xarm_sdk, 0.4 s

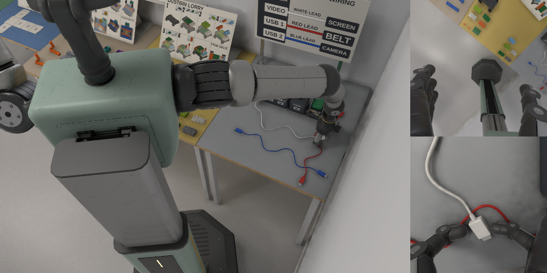R 315 -683 709, 5 1 -100, 74 -67 3, 31, tips 0 -25 128, 23 101 131, 0 24 130, -23 102 129. L 532 184 1387, 0 0 -100, 0 -100 0, 126, tips 0 76 145, 23 -74 147, 0 -74 147, -23 -74 147. Base. Camera -489 -248 1938, 58 4 -81, -6 -99 -10
right.set_servo_cartesian([315.5, -682.7, 708.7, 178.4, -2.6, 47.7])
right.set_gripper_position(209)
right.move_thumb(0.0, -25.1, 128.3)
right.move_index(23.0, 100.7, 131.0)
right.move_middle(0.0, 23.6, 130.5)
right.move_ring(-23.0, 102.3, 129.1)
left.set_servo_cartesian([531.8, 183.9, 1386.8, -179.9, 0.1, 0.0])
left.set_gripper_position(850)
left.move_thumb(0.0, 75.7, 144.9)
left.move_index(23.0, -74.1, 146.5)
left.move_middle(0.0, -74.1, 146.5)
left.move_ring(-23.0, -74.1, 146.5)
base.move(0.0, 0.0, 0.0)

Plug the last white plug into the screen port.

right.set_servo_cartesian([317.2, -678.9, 707.5, 178.4, -2.5, 48.1])
right.set_gripper_position(210)
right.move_thumb(0.0, -25.0, 129.3)
right.move_index(23.0, 103.2, 128.5)
right.move_middle(0.0, 24.0, 130.3)
right.move_ring(-23.0, 102.3, 129.0)
left.set_servo_cartesian([532.0, 183.5, 1386.7, -180.0, 0.1, 0.0])
base.move(0.1, -0.1, 0.0)
